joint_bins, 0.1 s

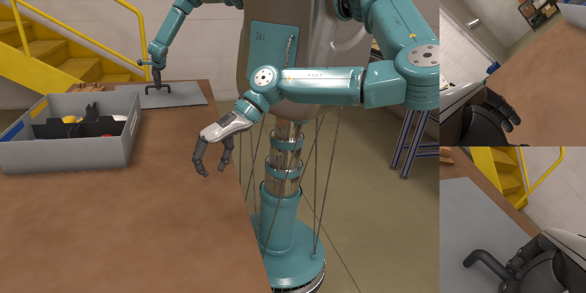R joints 48 93 -97 91 51 -60 139, 191 -681 49, 0 0 -100, -40 -91 0, 3, tips 15 38 124, 21 55 125, 5 56 124. L joints 59 53 -83 119 18 -62 73, 472 190 132, 14 -2 -99, -98 14 -14, 30, tips 15 -24 124, 21 -69 125, 4 -69 125. Torso joints 397. Base. Camera 808 678 510, -52 -71 -48, -81 59 0

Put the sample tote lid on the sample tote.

128 128 128 128 128 128 128 0 128 128 128 128 128 128 128 127 128 128 128 128 128 128 128 128 80 128 128 128 128 128 128 128 128 128 128 128 128 128
